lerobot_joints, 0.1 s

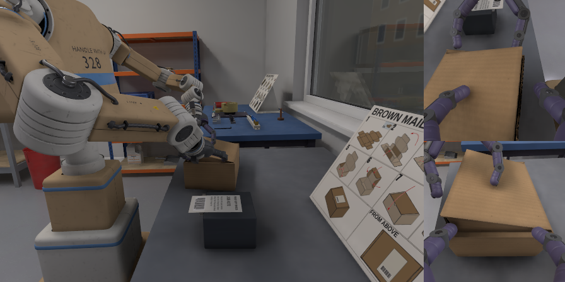R joints 46 40 -71 97 -32 2 136, 396 -54 109, 19 82 -53, 97 -23 0, 95, tips 0 -56 146, 0 56 147. L joints 50 37 -69 100 -45 -3 132, 376 44 119, 10 -77 -63, -99 -4 -10, 80, tips 0 58 146, 0 -39 146. Torso joints 529. Base. Camera 398 -804 364, 3 97 -26, 100 -3 -3
{"right_j1.pos": 45.5, "right_j2.pos": 40.1, "right_j3.pos": -71.1, "right_j4.pos": 97.3, "right_j5.pos": -32.3, "right_j6.pos": 1.8, "right_j7.pos": 136.5, "right_grip.pos": 75, "right_thumb_x.pos": 0.0, "right_thumb_y.pos": -55.7, "right_thumb_z.pos": 146.2, "right_index_x.pos": 0.0, "right_index_y.pos": 55.9, "right_index_z.pos": 146.6, "left_j1.pos": 50.3, "left_j2.pos": 37.2, "left_j3.pos": -69.5, "left_j4.pos": 100.1, "left_j5.pos": -45.0, "left_j6.pos": -2.6, "left_j7.pos": 132.4, "left_grip.pos": 64, "left_thumb_x.pos": 0.0, "left_thumb_y.pos": 58.1, "left_thumb_z.pos": 146.1, "left_index_x.pos": 0.0, "left_index_y.pos": -38.9, "left_index_z.pos": 146.4, "t1.pos": 528.6, "forward.pos": 0.0, "left.pos": 0.0, "turn_left.pos": 0.0}

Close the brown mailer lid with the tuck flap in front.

{"right_j1.pos": 45.5, "right_j2.pos": 40.1, "right_j3.pos": -71.1, "right_j4.pos": 97.3, "right_j5.pos": -32.3, "right_j6.pos": 1.7, "right_j7.pos": 136.5, "right_grip.pos": 75, "right_thumb_x.pos": 0.0, "right_thumb_y.pos": -55.7, "right_thumb_z.pos": 146.1, "right_index_x.pos": 0.0, "right_index_y.pos": 55.5, "right_index_z.pos": 146.7, "left_j1.pos": 50.3, "left_j2.pos": 37.1, "left_j3.pos": -69.6, "left_j4.pos": 99.9, "left_j5.pos": -45.3, "left_j6.pos": -2.4, "left_j7.pos": 132.5, "left_grip.pos": 50, "left_thumb_x.pos": 0.0, "left_thumb_y.pos": 58.3, "left_thumb_z.pos": 146.1, "left_index_x.pos": 0.0, "left_index_y.pos": -29.0, "left_index_z.pos": 145.4, "t1.pos": 528.6, "forward.pos": 0.0, "left.pos": 0.0, "turn_left.pos": 0.0}
